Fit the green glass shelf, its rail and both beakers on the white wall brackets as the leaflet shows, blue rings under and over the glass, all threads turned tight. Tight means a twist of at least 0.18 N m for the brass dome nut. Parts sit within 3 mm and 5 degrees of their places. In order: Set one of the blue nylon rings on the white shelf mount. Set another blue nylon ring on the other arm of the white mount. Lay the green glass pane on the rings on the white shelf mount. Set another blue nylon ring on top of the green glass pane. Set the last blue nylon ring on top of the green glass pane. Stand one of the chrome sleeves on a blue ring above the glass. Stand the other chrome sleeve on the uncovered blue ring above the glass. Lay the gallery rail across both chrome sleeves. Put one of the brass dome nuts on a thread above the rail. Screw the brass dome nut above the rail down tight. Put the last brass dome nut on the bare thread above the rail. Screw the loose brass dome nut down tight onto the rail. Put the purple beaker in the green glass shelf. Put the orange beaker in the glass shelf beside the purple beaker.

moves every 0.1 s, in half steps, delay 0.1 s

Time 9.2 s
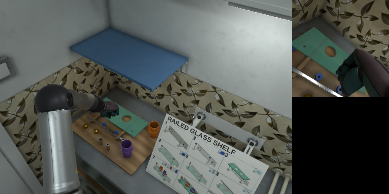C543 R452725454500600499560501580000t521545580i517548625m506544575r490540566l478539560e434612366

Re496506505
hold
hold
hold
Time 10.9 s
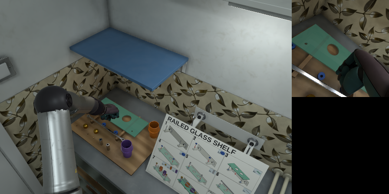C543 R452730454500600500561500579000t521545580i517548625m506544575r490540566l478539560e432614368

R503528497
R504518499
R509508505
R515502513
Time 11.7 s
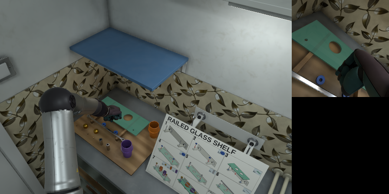C543 R455734458500600500561500580000t521545580i518545623m506544575r490540566l478539560e433619372

R517498518i499505502
R507496504i499506502
R501490496
R498478493
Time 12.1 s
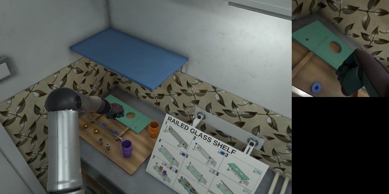C543 R457734461500600500561500580000t521545580i517546624m506544575r490540566l478539560e437621373

R497464495i499506502
R499446496i499506502
R499436497i500498500
R499430497i501495499e522464473
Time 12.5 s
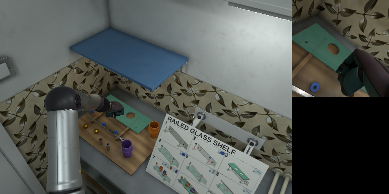C543 R457729460500600500561500579000t521545580i516553626m506544575r490540566l478539560e437618371

R499436497e521470475
R501454496e516478484
Re510488491
hold
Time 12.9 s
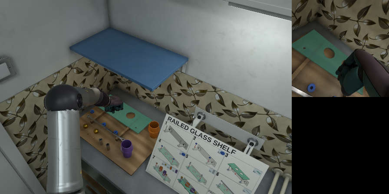C543 R457720460500600500561500579000t521544580i518547624m506544575r490540566l478539560e440613367

hold
R499496497
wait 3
R502500488
R504502476500502500500
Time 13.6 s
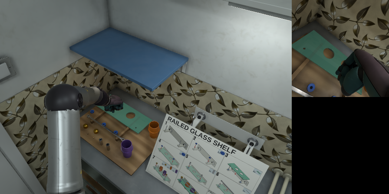C543 R457719460500600500561500580000t521544580i518547624m506544575r490540566l478539560e440612367

R506504458
R510508440
R513516422
R517526413
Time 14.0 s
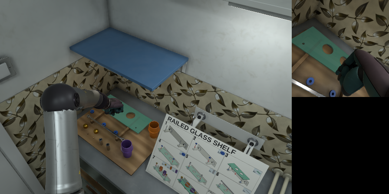C543 R458720454500600500561500579000t521544580i518547624m506544575r490540566l478539560e439610365

R514538420
R512546439
R508544463
R505536479
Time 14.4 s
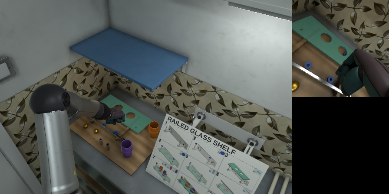C543 R460726443500600500561500579000t521544580i518547624m506544575r490540566l478539560e434608362

R501522490
hold
hold
hold
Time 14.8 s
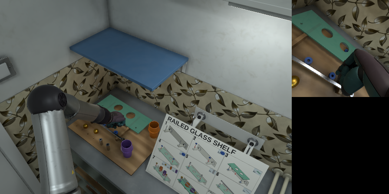C543 R460730442500600500561500579000t521544580i518547624m506544575r490540566l478539560e430610364

hold
R501500498
R503504499
R503508499
R501512498
R501514498
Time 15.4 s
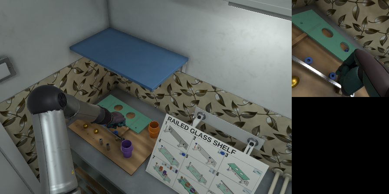C543 R461731442500600500561500579000t521544580i518547624m506544575r490540566l478539560e430611364

R501516498
R501516498
R501514498
R501514498
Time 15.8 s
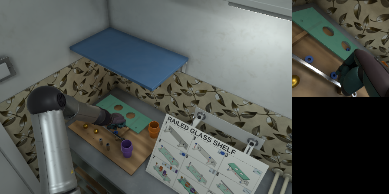C543 R461733442500600500561500579000t521544580i518547624m506544575r490540566l478539560e428613366

R501512496
R501510496
R499508497
R499508497
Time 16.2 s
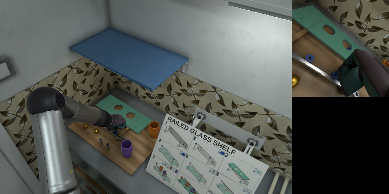C543 R461736442500600500561500579000t521544580i518547624m506544575r490540566l478539560e427614367

R501508498
R501508498
R501510496
R501498498i499502501
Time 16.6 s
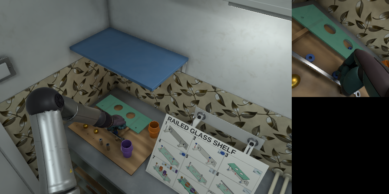C543 R461737442500600500561500579000t521544580i518546624m506544575r490540566l478539560e426615367

R499498496
Ri499503501
hold
hold
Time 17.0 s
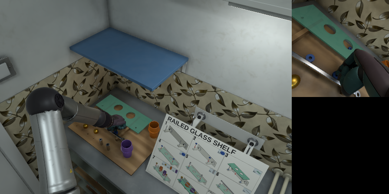C543 R461736442500600500561500579000t521544580i517547624m506544575r490540566l478539560e426615367

Ri499503501
hold
R501502498
R501506498
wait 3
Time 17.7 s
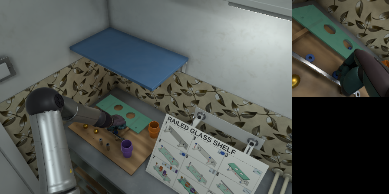C543 R461736442500600500561500579000t521544580i517547624m506544575r490540566l478539560e426615367

R499506497
R496504501i499503501
R490504509
R485504520i499504501
R480504529
R479504531
